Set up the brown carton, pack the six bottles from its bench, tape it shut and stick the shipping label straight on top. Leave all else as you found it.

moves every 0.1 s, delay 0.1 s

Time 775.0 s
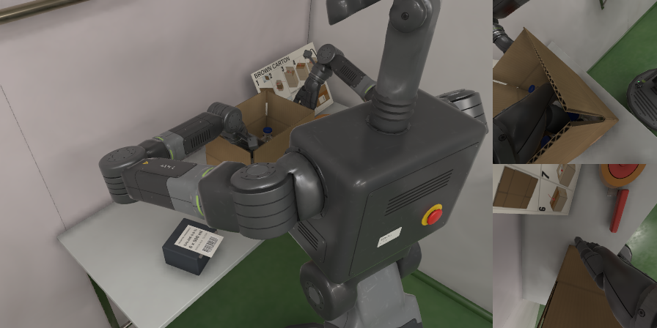C540 R530680540414529458526596513028t555604574i526640602m504654602r482645597l460623585e602650487 L501690472488599492420486441021t515472624i524436626m506435625r490457556l478458551e438632403

Lt500501500i500499500m500499500
Lt500501500m500498500
Lt500501499i500498500m500498500
Ri500503496 Li500497500m500497500
Lt500503500i500493500m500495500r500501502l500501501
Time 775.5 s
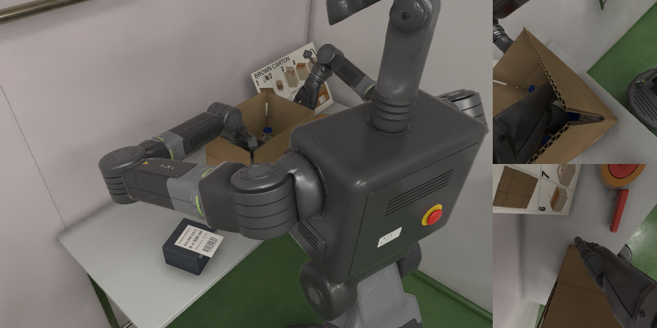C540 R530680539414529458526596513028t555604574i527640601m504654602r482645597l460623585e602650487 L501690472488599492420486441027t515476624i524435626m506433625r490457556l478458551e438632403

Lt500509500i500489500m500490500r500503503
Lt500510500i499490500r500502506l501502505
Lt500508499r500501504l501501503
Lt500502500r500500503l501501506
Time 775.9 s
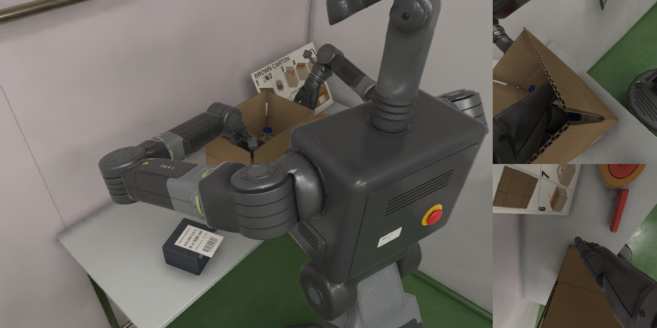C540 R530680540414529458526596513028t555604574i526640601m504654602r482645597l460623585e602650487 L501690472489599492420486441047t515485624i524423626m506423625r490460560l478460554e438632403

Lt500498500r500500502
Lr500500502l500501504
Lr500500502
Lr500500502
